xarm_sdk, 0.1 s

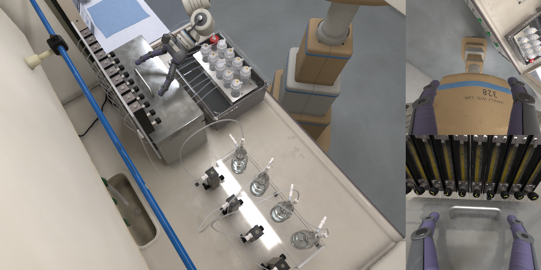R 450 -624 269, 66 -64 -39, -70 -72 0, 126, tips 0 -74 146, 0 74 147. L 264 21 584, -20 -1 -98, 11 -99 -1, 126, tips 0 75 146, 0 -74 147. Camera 934 -304 1016, -38 -14 -92, -19 98 -7
right.set_servo_cartesian([449.5, -624.2, 268.6, 179.6, -66.9, -44.0])
right.set_gripper_position(850)
right.move_thumb(0.0, -74.2, 145.9)
right.move_index(0.0, 74.0, 146.7)
left.set_servo_cartesian([263.7, 20.9, 584.0, -179.1, 11.3, 6.7])
left.set_gripper_position(850)
left.move_thumb(0.0, 74.6, 146.0)
left.move_index(0.0, -74.1, 146.5)

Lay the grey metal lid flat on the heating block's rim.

right.set_servo_cartesian([446.0, -591.3, 285.1, 179.5, -67.0, -43.9])
right.move_thumb(0.0, -74.7, 145.9)
right.move_index(0.0, 74.6, 146.8)
left.set_servo_cartesian([263.9, 20.9, 584.0, -179.2, 11.3, 6.7])
